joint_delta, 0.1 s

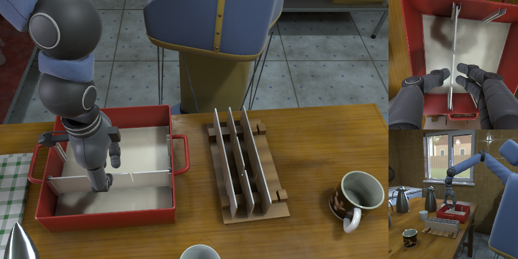R joints 127 23 -124 113 -63 28 -24, 674 -80 101, -7 -2 -100, -94 -33 7, 12, tips 0 -18 176, 15 17 178, -15 16 178. Torso joints 560. Camera 961 178 714, -57 -14 -81, -25 97 1

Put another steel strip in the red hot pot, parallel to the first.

R526484507499500529462500t500500500i500499500m500500500 T501
